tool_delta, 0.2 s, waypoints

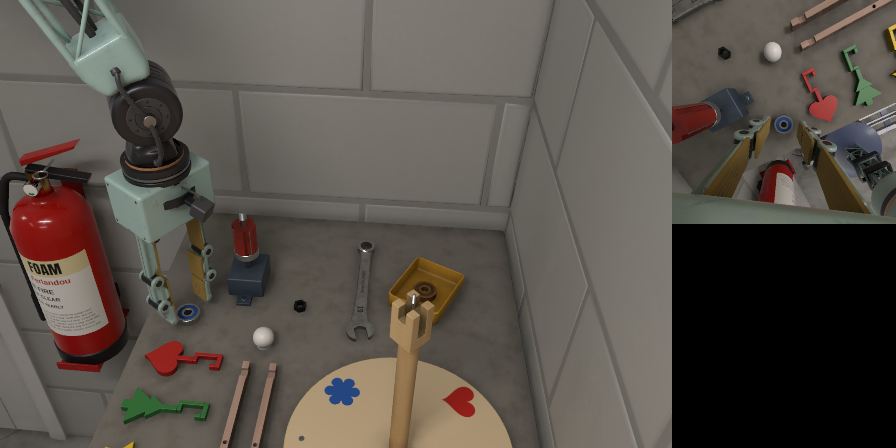R -238 707 713, 0 100 0, -65 0 -76, 54. Base. Camera 756, 0 62 78, 100 0 0

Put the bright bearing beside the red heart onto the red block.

R500500514 B500500500
